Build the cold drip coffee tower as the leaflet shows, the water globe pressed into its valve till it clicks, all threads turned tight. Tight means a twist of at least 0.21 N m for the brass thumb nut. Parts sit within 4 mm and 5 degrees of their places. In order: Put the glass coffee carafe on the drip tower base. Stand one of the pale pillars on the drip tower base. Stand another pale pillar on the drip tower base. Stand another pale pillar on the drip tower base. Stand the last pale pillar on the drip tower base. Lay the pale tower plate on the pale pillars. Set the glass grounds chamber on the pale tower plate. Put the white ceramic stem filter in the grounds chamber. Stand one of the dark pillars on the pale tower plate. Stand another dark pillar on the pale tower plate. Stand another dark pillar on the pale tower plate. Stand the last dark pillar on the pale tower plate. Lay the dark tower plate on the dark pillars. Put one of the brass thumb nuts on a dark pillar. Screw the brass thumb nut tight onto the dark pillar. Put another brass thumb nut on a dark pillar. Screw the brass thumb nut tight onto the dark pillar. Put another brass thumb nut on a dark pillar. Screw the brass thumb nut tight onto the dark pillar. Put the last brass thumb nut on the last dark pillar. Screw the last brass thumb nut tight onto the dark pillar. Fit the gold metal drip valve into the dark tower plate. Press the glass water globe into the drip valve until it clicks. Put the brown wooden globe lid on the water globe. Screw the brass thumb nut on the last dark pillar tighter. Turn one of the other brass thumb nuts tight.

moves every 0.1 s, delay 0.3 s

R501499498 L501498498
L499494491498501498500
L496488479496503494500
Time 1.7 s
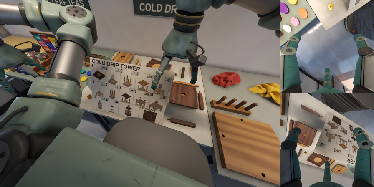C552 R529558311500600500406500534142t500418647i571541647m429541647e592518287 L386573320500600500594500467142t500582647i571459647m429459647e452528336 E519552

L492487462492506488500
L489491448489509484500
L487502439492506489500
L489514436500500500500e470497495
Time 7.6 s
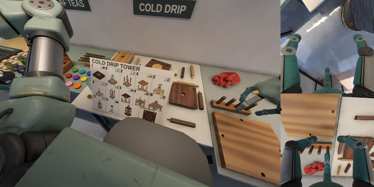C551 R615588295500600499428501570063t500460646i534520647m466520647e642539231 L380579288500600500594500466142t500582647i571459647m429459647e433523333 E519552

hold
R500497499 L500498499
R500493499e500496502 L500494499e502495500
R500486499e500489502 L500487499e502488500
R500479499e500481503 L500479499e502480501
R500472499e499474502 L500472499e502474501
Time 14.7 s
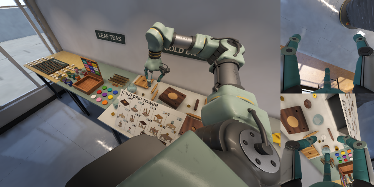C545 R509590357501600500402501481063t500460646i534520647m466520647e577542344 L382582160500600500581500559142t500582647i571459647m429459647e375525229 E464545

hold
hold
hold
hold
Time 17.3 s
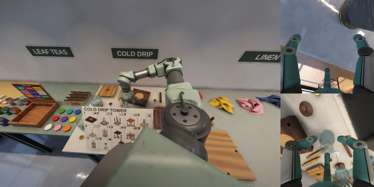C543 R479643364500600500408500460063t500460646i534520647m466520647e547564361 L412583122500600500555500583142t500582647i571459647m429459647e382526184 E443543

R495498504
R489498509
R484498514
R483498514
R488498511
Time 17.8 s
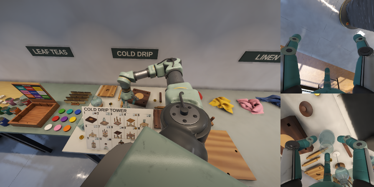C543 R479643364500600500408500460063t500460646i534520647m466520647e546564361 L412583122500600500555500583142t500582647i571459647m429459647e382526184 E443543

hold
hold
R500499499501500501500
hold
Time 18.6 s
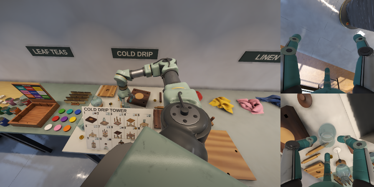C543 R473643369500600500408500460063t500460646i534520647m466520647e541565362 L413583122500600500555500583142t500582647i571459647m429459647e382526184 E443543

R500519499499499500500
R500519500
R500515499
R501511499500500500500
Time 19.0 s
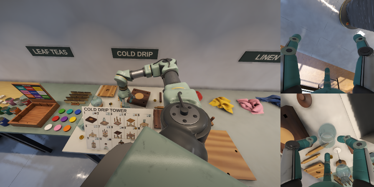C543 R473644369500600500408500460063t500460646i534520647m466520647e541565362 L412583122500600500555500583142t500582647i571459647m429459647e382526184 E443543

R501507499
hold
hold
hold
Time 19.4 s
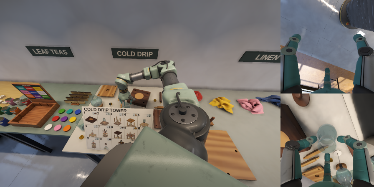C543 R473650369500600499409500460063t500460646i534520647m466520647e540568362 L412583122500600500555500583142t500582647i571459647m429459647e382526184 E443543

hold
Rt500504500i496497500m504497500
hold
Rt500504500i496497500m504497500
Rt500504500i496498500m504498500
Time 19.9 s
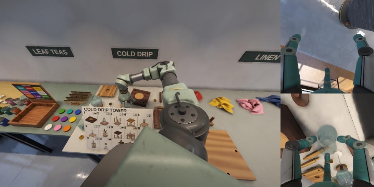C543 R473651369500600500408500460063t500460646i534520647m466520647e539568362 L412583122500600500555500583142t500582647i571459647m429459647e382526184 E443543

Rt500504500i496498500m504498500
Rt500504500i496498500m504498500
Rt500504500i496498500m504498500
Rt500499500i496498500m501499500
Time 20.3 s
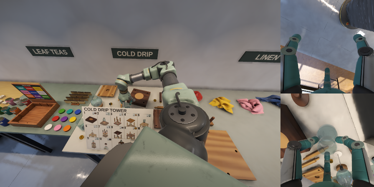C543 R473651369500600500408500460051t500466646i529516647m471516647e539568362 L412583122500600500555500583142t500582647i571459647m429459647e382526184 E443543

Rt500503499i495497498m505497498
Rt500507498i490494496m510494496
Rt500512496i486492494m515492494
Ri487493495m514493495
hold
Rt500510497
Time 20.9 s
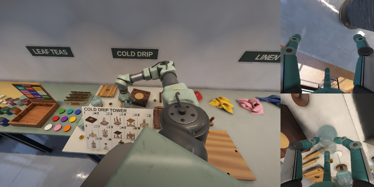C543 R473651369500600500408500460045t500468646i526514646m474515646e539568362 L412583122500600500555500583142t500582647i571459647m429459647e382526184 E443543

Ri487492495
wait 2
R501495499
R501491499
R501484499
R502478502e503489501
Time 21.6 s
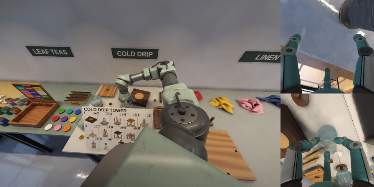C543 R473651369500600500408500460044t500469646i525514646m474515646e539568362 L412583122500600500555500583142t500582647i571459647m429459647e382526184 E443543

R513470514500501500500e513484500
R525463528500502500500e523482498
R535462541500506500500e527481497
R540465549500510500500
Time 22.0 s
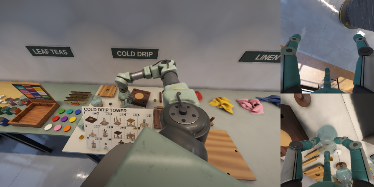C543 R473647369500600500408500460044t500469646i525514646m474515646e540567362 L413583122500600500555500583142t500582647i571459647m429459647e382526184 E443543

R541472554500513500500
R540479558500514500500
R538490561500512500500
R535500561500508499500
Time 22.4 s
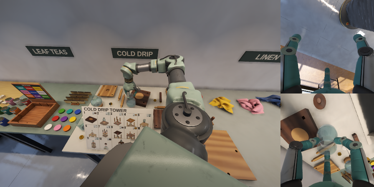C543 R484635382500600500406500466044t500469646i525514646m474515646e548560361 L413583122500600500555500583142t500582647i571459647m429459647e382526184 E443543

R529509554
R522514544501502500500
R513511528501501500500
hold
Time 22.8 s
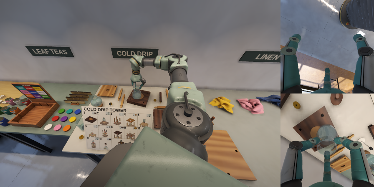C543 R496633402500600499402500478044t500469646i525514646m474515646e551559360 L412583122500600500555500583142t500582647i571459647m429459647e382526184 E443543

hold
R501498499
hold
hold
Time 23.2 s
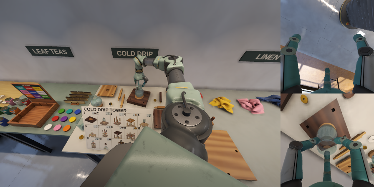C543 R500636411500600499402500480044t500469646i525514646m474515646e547561361 L412582122500600500555500583142t500582647i571459647m429459647e382526183 E443543

hold
Ri488492495m512492495
hold
R500498498
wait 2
R500504498
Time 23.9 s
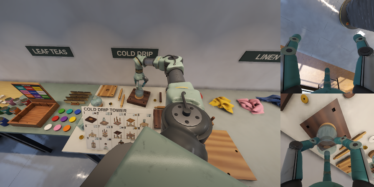C543 R500637411500600499402500480044t500469646i525514646m474514646e547561361 L412583122500600500555500583142t500582647i571459647m429459647e382526183 E443543

R499510498
R499513498
R499511498
R500507499
R500504499
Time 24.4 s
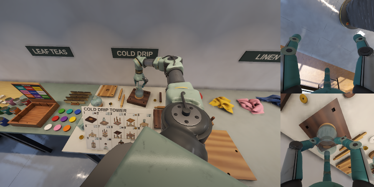C543 R500639411500600499402500480044t500469646i525514646m474514646e547562361 L412583122500600500555500583142t500582647i571459647m429459647e382526184 E443543

hold
R500499498
hold
hold
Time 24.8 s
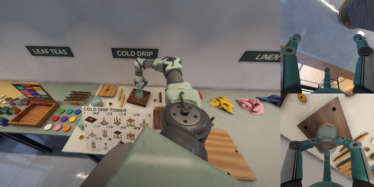C543 R500642411500600499402500480044t500469646i525514646m474514646e546563361 L412583122500600500555500583142t500582647i571459647m429459647e382526183 E443543

hold
R501499499t500505499i494495498m506496498
Rt500499500i500500501m501500500
Rt500498500i501501500m499501500
Rt500497500i502501500m498501500
Rt500497500i503502500m497502500
Rt500494500i508504500m493504500
Ri507504500
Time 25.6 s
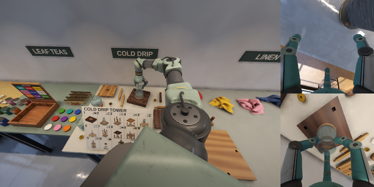C543 R500642411500600500402500480047t500467646i527515647m473515646e546563361 L412583122500600500555500583142t500582647i571459647m429459647e382526184 E443543

Rm495503500
hold
hold
R500496499
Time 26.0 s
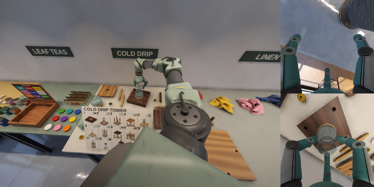C543 R500642411500600499402500480061t500461646i533519647m467519646e546563361 L412583122500600500555500583142t500582647i571459647m429459647e382526184 E443543

R501492499
R501484498
R501477498
R495466492498496499500t500508500i492496500m507496500
R485453482494489499500t500511500i489494500m510495500
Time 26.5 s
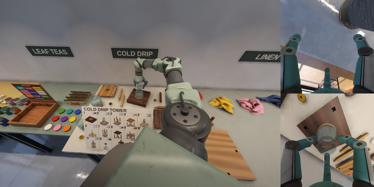C543 R500641411500600499402500480063t500461646i535520647m465519646e546563361 L412583122500600500555500583142t500582647i571459647m429459647e382526184 E443543

R473452470491482501500t500511500m510495500
R461463462490476505500t500502500i496498499m504498499
R455478462492473511500t500501500i497499500m502499500
R452489467495470520500t500502500i496498499m503498499
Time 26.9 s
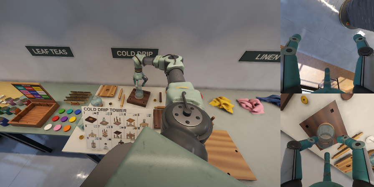C543 R498632409501600497403500476052t500467646i529517647m470517646e547560361 L412583122500600500555500583142t500582647i571459647m429459647e382526183 E443543

R451495474498470527500t500507498i491495497m508495497
R452497478500471532500t500501500i499499500m501500500
R452496481503474534500t500504499i495497498m505497499
R452494483505476535500t500498501i504502502m497502502e507509498
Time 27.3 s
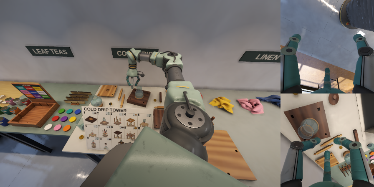C543 R484623398493599488415487450041t500471646i524514646m475514646e544557362 L412583122500600500555500583142t500582647i571459647m429459647e382526184 E443543

R452491485508480536500t500499501
R453489487510483537500
R455488489513487537500
R457487492515491537500
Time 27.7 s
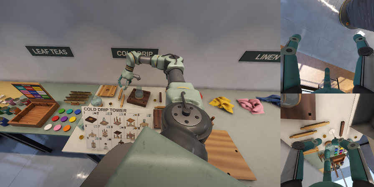C543 R467622391463591482444463426031t500475645i519511645m480512645e547561361 L412583122500600500555500583142t500582647i571459647m429459647e382526184 E443543

R459486497518496536500
R462486501520500534500
R466487505522506531500
R470489509524511528500
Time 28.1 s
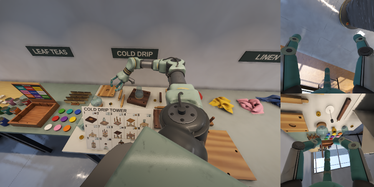C543 R451619388433572483475457414037t500473646i523513647m477513646e550565360 L412583122500600500555500583142t500582647i571459647m429459647e382526184 E443543

R476493513525515523500
R483496515524518517500
R488499516523520512500e489500503
R493502517522521507500
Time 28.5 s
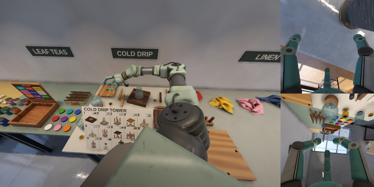C543 R438614389411546500485471405037t500473646i523513647m477513646e552571359 L412583122500600500555500583142t500582647i571459647m429459647e382526184 E443543

R498508518522523501500
R504515520521526494500
R509522519521528488500
R514528516519528481500
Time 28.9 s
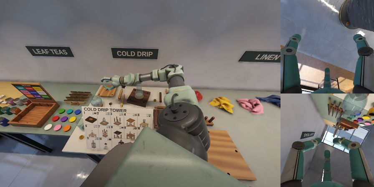C543 R433613395408527528469493405037t500473646i523513647m477513646e550572359 L412583122500600500555500583142t500582647i571459647m429459647e382526184 E443543

R518533512516526475500
R521535508513524470500
R523538504510521466500
R525539499508518463500
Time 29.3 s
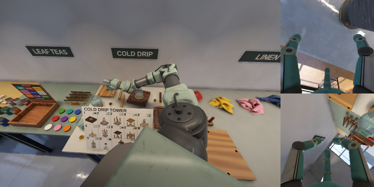C543 R435620402423525559444518419037t500473646i523513647m477513646e543572361 L412583122500600500555500583142t500582647i571459647m429459647e382526184 E443543

R526540495505515461500
R526541491502511459500e463508498
R526541488499508457500e462508497
R526541484497504456500e463507496
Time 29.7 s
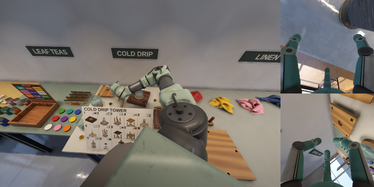C543 R443633405451539578439549438037t500473646i523513647m477513646e533575361 L412583122500600500555500583142t500582647i571459647m429459647e382526184 E443543

R526542481494501456500e464508495
R523540480493499461500
R518536480492497468500
R513526485494497479500
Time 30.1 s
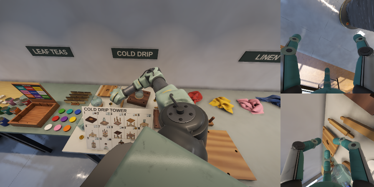C543 R452647402481554582462573444037t500473646i523513647m477513646e522578360 L413583122500600500555500583142t500582647i571459647m429459647e382526184 E443543

R508514491496498489500
R504505496
hold
hold
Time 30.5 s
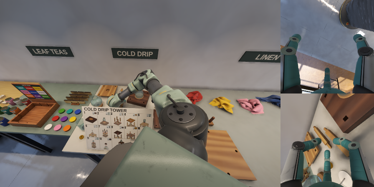C543 R459659396502563578493578437037t500473646i523513647m477513646e514581359 L413583122500600500555500583142t500582647i571459647m429459647e382526184 E443543

hold
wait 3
R501499500
hold
hold
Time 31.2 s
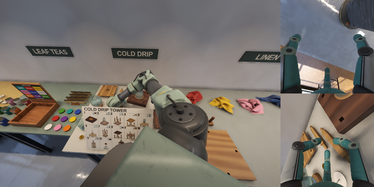C543 R459661395504564577496577436037t500473646i523513647m477513646e513581359 L413583122500600500555500583142t500582647i571459647m429459647e382526184 E443543

hold
R501509500
R501518501
R501519500
R501513500
R501509500
R501509500
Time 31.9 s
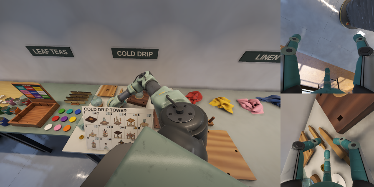C543 R459665395504564577496577436037t500473646i523513647m477513646e513583358 L413583122500600500555500583142t500582647i571459647m429459647e382526184 E443543

R501510499
R501508499
hold
hold
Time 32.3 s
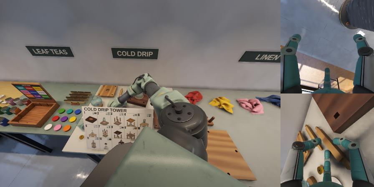C543 R460669396504564577496577436037t500473646i523513647m477513646e512585357 L413583122500600500555500583142t500582647i571459647m429459647e382526184 E443543

R501500500
Rt500504500i496498500m503498500
Rt500512500i490494500m510494500
hold
Rt500502499i496498498m503498499
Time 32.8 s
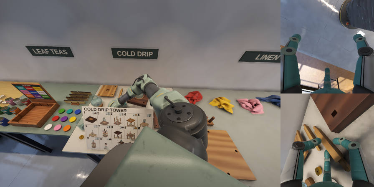C543 R460671396504564577496577436037t500473646i523513647m477513646e511587356 L413583122500600500555500583142t500582647i571459647m429459647e382526184 E443543

Rt500504497i492496495m507496496
Rt500507496i487493493m512494493
R501498499t500510495i485492492m515492492
Rt500507497i486494493m514494493
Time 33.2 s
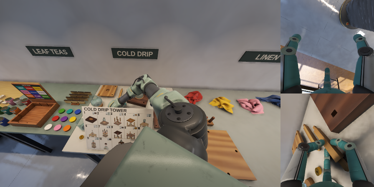C543 R460671396504564577496577436020t500483646i516509647m483509647e511587356 L413583122500600500555500583142t500582647i571459647m429459647e382526184 E443543

Rt500504498
hold
Rm514496493
Ri486496493
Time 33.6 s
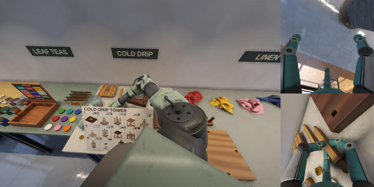C543 R460671396504564577496577436014t500488643i515505645m484506645e511587356 L413583122500600500555500583142t500582647i571459647m429459647e382526184 E443543

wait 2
R501495499t500503499
R501492499m515496493
R501485500i485496493
R500480500
R500473500
R501466500500502501500
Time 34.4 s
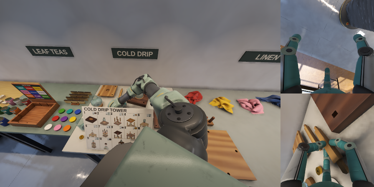C543 R460669395504564577496577436014t500488643i515505645m484506645e511587356 L413583122500600500555500583142t500582647i571459647m429459647e382526184 E443543

R507455507500511509500e514476509
R513445515500521519500e521473510
R518443521500530527500e526472510
R521446523500535532500
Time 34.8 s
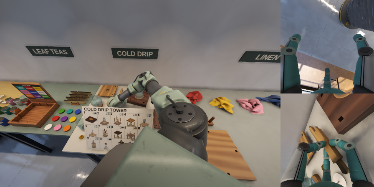C543 R460661396504564576495577436014t500488643i515506645m484506645e514583358 L413583122500600500555500583142t500582647i571459647m429459647e382526184 E443543

R521453523501537534500i485497493m515497494
R521459524502538535500
R520465524502538535500m515497493
R520469524502539535500
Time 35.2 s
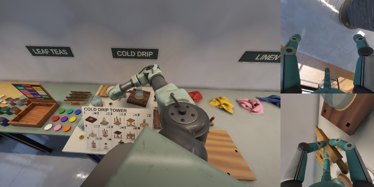C543 R465644402510566574454569444014t500488643i515506645m484506645e522574361 L413583122500600500555500583142t500582647i571459647m429459647e382526184 E443543

R520473523502539534500
R520477522503539534500i484497493m516497493
R520481521503539533500
R519484521503539533500i484497492
